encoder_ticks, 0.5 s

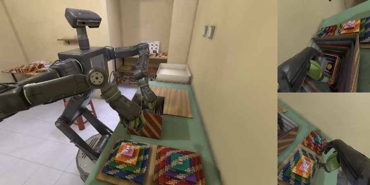R joints 102 84 -90 115 -104 69 -146, 454 -383 237, -1 0 -100, 100 0 -1, 38, tips 15 20 124, 24 74 126, 6 73 125, -10 40 66, -22 39 60. L joints 100 8 -111 96 65 -45 60, 466 -115 128, 0 0 -100, -72 69 0, 53, tips 15 0 125, 15 -93 126, 6 -44 74, -10 -40 66, -21 -38 55. Torso joints 413. Base. Camera 574 -729 581, -22 85 -47, 97 25 0
3208,3000,1020,3360,868,2830,389,38,15,20,124,24,74,126,6,73,125,-10,40,66,-22,39,60,3189,2137,788,3139,2787,1533,2731,53,15,0,125,15,-93,126,6,-44,74,-10,-40,66,-21,-38,55,413,0,0,2048

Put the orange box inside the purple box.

3208,3001,1020,3360,868,2830,389,38,15,21,124,24,74,125,6,73,125,-10,41,66,-21,39,60,3145,2130,767,3126,2726,1548,2759,62,15,6,124,15,-99,125,6,-44,74,-10,-40,66,-21,-38,54,413,0,0,2048
